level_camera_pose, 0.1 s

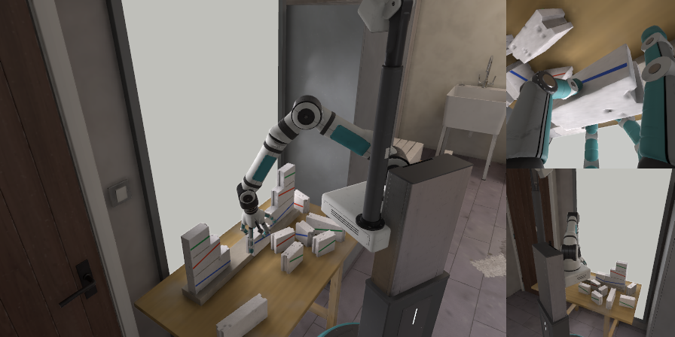R -4 951 1261, 17 96 22, -80 0 60, 46, tips 0 -30 146, 93 -30 144, 17 26 146, -17 26 146, -91 -30 144. Base. Camera 1141, -1 45 89, 100 3 0
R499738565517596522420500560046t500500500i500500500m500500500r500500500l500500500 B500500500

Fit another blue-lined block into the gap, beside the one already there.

R491742579517596522420501560031t500527485i499500500m491477489r509476488l502501501
